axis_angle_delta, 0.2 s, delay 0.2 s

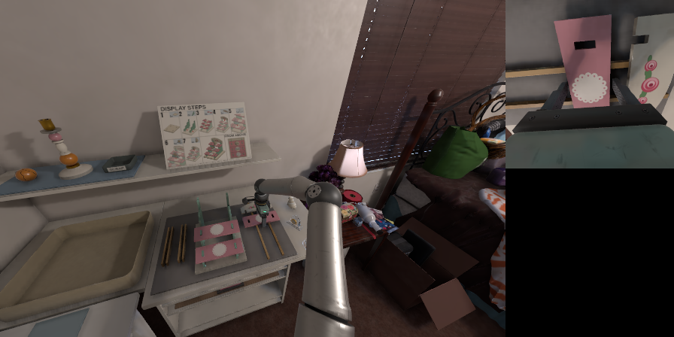R 649 -107 25, 0 0 -100, 100 -2 0, 84. Camera 19 125 743, 83 -24 -51, -28 -96 0

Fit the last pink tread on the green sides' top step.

gripper: 5.9
